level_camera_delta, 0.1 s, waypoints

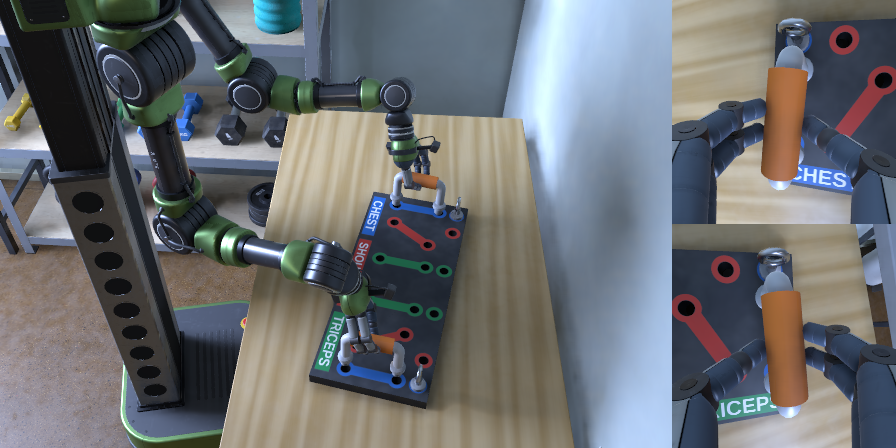R 58 1182 827, 30 91 -30, -23 -24 -94, 27, tips 0 -21 145, 12 23 147, -12 22 147. L 192 1182 1302, 37 92 12, -30 24 -92, 27, tips 0 22 145, 12 -22 146, -12 -22 147. Base. Camera 2122, -1 72 70, 100 1 0

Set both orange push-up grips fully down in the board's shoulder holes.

R510490550500468500486t500510497i500491498m500493498 L490490450500532500486t500491497i500508498m500508498 B500501500
